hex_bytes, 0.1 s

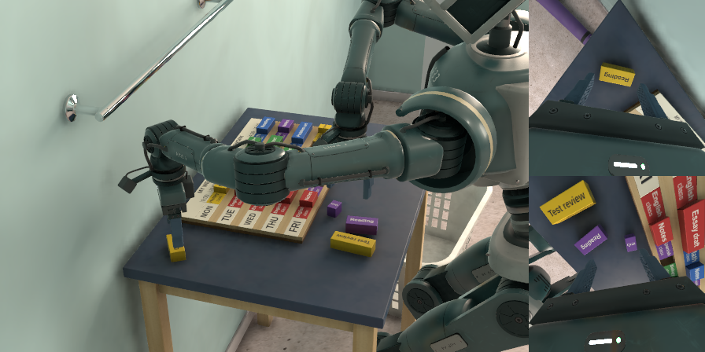R 149 907 1418, 1 100 0, -83 1 56, 77. L -211 926 1308, 0 100 0, -23 0 97, 77. Base. Camera 983, -2 52 85, 100 3 0

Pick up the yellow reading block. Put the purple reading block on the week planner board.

86A77C84180180A6CA4D780680381280280380D4D7800800800
